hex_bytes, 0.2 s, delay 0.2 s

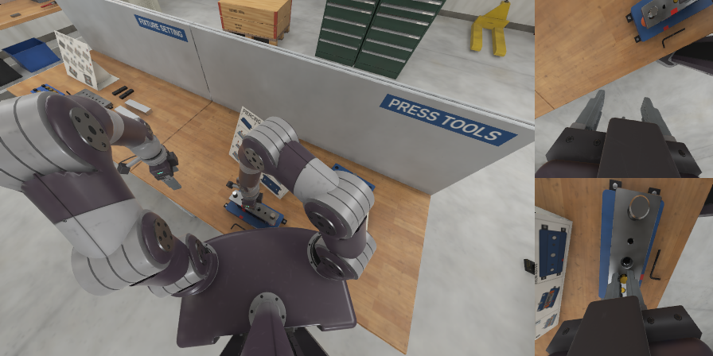R -64 748 296, 0 100 1, -20 1 -98, 13. L -331 552 323, 0 100 1, 36 1 -93, 66. Base. Camera 866, 0 86 50, 100 0 0

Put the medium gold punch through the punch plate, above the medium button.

800800800800800800B2D8008008008008008004C5800800800
